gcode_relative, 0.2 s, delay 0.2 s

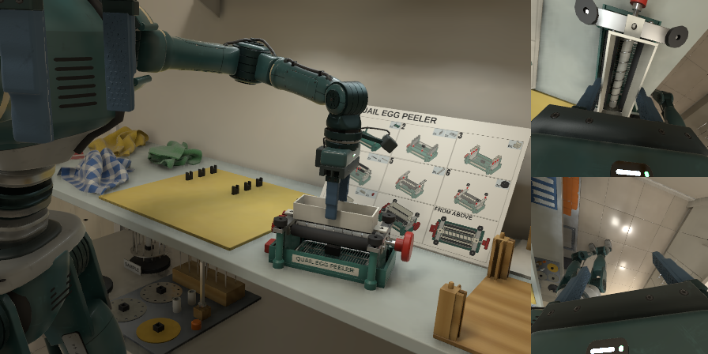R 303 -373 1243, 0 0 -100, 0 -100 0, 110. L 481 248 969, -1 -1 -100, -25 -97 1, 59. Base. Camera 481 -707 1304, -14 95 -28, 99 16 4

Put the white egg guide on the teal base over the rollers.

T2 G91 G1 X0.0 Y0.0 Z-0.7 A0.0 B0.0 C0.0 S48.6
